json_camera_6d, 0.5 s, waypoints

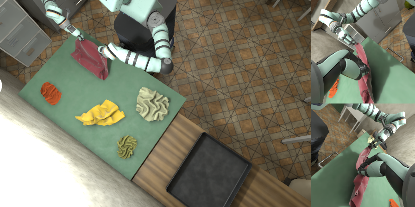R -465 -402 1278, 6 29 96, 78 59 -23, 0, tips 16 41 104, 19 49 105, 4 33 102. L -307 -297 1250, -4 21 98, 84 53 -8, 0, tips 8 -35 102, 17 -36 103, 4 -42 107. Base. Camera 1245, -1 -25 -97
{"right": {"position": [-0.465, -0.402, 1.278], "rotation": [0.628, -0.755, 0.187, 0.776, 0.589, -0.227], "gripper": 0.000, "thumb": [0.016, 0.041, 0.104], "index": [0.019, 0.049, 0.105], "middle": [0.004, 0.033, 0.102]}, "left": {"position": [-0.307, -0.297, 1.250], "rotation": [0.539, -0.818, 0.203, 0.841, 0.535, -0.078], "gripper": 0.000, "thumb": [0.008, -0.035, 0.102], "index": [0.017, -0.036, 0.103], "middle": [0.004, -0.042, 0.107]}, "base": [0.000, 0.000, 0.000]}

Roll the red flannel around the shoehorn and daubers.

{"right": {"position": [-0.477, -0.395, 1.247], "rotation": [0.627, -0.756, 0.187, 0.774, 0.578, -0.259], "gripper": 0.000, "thumb": [0.018, 0.072, 0.084], "index": [0.016, 0.026, 0.094], "middle": [0.005, 0.027, 0.098]}, "left": {"position": [-0.317, -0.289, 1.218], "rotation": [0.540, -0.816, 0.204, 0.838, 0.544, -0.041], "gripper": 0.000, "thumb": [0.017, -0.061, 0.088], "index": [0.014, -0.017, 0.091], "middle": [0.005, -0.027, 0.098]}, "base": [0.000, 0.000, 0.000]}
